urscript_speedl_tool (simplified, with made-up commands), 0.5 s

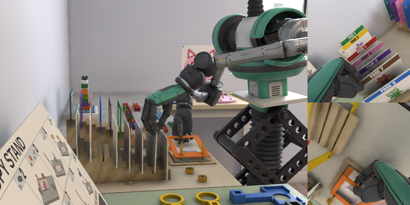R 99 345 1258, 2 23 -97, -16 96 22, 0, tips 15 40 124, 21 53 126, 4 52 125, -13 50 122, -28 50 109. L 7 244 967, -14 99 0, 98 14 11, 0, tips 15 -42 125, 21 -55 125, 4 -54 126, -13 -54 122, -27 -50 110. Base. Camera 391, 0 17 98, 100 -1 0

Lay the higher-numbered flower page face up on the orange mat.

right: speedl(in_tool([0.001, 0.017, -0.017, -0.36, -0.02, 0.18]), a=5)
right: rq_move(239)
right: set_thumb([0.000, -0.024, 0.006])
right: set_index([0.001, 0.020, 0.004])
right: set_middle([0.000, 0.014, 0.002])
right: set_ring([-0.002, 0.014, 0.002])
right: set_little([0.000, 0.010, 0.000])
left: speedl(in_tool([0.008, -0.024, -0.211, -0.12, 0.07, 0.14]), a=5)
left: rq_move(255)
left: set_thumb([0.000, 0.000, 0.000])
left: set_index([0.000, 0.000, 0.000])
left: set_middle([0.000, 0.000, 0.000])
left: set_ring([0.000, 0.000, 0.000])
left: set_little([0.000, 0.000, 0.000])
set_base([0.000, 0.000, 0.000])
